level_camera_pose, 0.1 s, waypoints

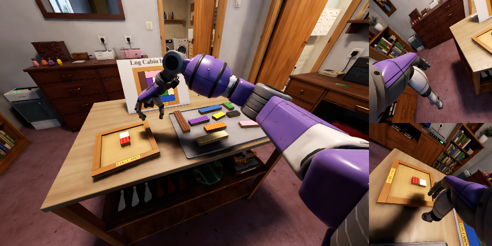R -132 282 413, 0 100 0, -100 0 -2, 53, tips 15 12 124, 24 81 125, 6 81 125, -10 40 66. L -481 129 -20, 0 100 0, 58 0 -81, 96, tips 15 12 123, 21 -106 124, 4 -106 125, -12 -107 122. Base. Head -35 37. Camera 375, 0 61 79, 100 0 0
R467570353500600500400500498053t500500500i500500500m500500500r500500500 L380532245500600500558500419096t500500500i500500500m500500500r500500500 B500500500 E500500

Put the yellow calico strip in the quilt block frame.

R482570359500600500401500514053t499500500
